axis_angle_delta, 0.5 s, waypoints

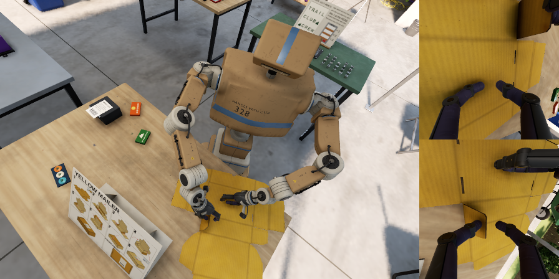R 553 -92 80, 12 45 -89, 0 89 45, 24, tips 0 -21 146, 0 20 147. L 447 -28 23, 0 -53 -85, 0 -85 53, 20, tips 0 21 146, 0 -16 145. Base. Camera 721 -193 952, -54 2 -84, -20 97 15

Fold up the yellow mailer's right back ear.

right position: 0.0 4.3 -5.1; rotation: 0.81 -0.55 -0.19 0.2; gripper: 2.3; thumb: 0.0 0.2 -0.1; index: 0.0 0.1 0.0
left position: -0.1 0.2 -1.2; rotation: 0.20 0.94 0.28 0.2; gripper: 6.3; index: 0.0 -4.3 0.3
base: 0.0 0.0 0.0
